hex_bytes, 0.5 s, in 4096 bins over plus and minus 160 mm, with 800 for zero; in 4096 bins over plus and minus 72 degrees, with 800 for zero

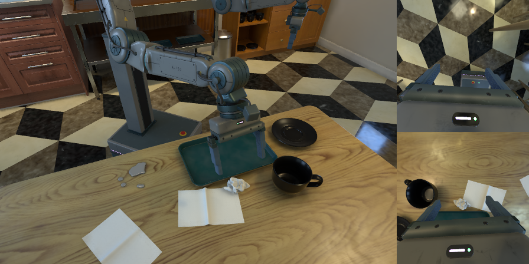R 96 436 381, 17 92 -35, -91 2 -41, 110. L 446 436 1139, 0 100 0, -41 0 -91, 110. Camera 1330, -1 67 75, 100 2 0

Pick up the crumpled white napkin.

7547B37AB7DA74A838000800800800800800800000
